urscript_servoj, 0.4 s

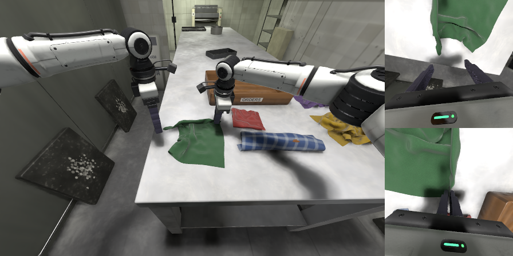R joints 95 18 -100 67 90 -78 -41, 610 -115 25, 17 -1 -99, 99 0 17, 7. L joints 105 27 -100 79 103 -90 -18, 530 142 94, 0 1 -100, -94 -35 0, 100. Torso joints 398. Base. Head 0 45. Camera 152 0 430, 71 0 -71, 0 -100 0
servoj([1.6595, 0.3192, -1.7393, 1.1628, 1.5677, -1.3696, -0.7218]) # right
rq_move(242) # right
servoj([1.8265, 0.4663, -1.7427, 1.3849, 1.8016, -1.5637, -0.3160]) # left
rq_move(56) # left
set_torso([0.398])
set_base([0.000, 0.000, 0.0000])
set_head([-0.0011, 0.7834])

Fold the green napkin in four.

servoj([1.6653, 0.3227, -1.7375, 1.1699, 1.5625, -1.3697, -0.7172]) # right
rq_move(196) # right
set_base([0.000, 0.000, 0.0002])
set_head([-0.0034, 0.7833])
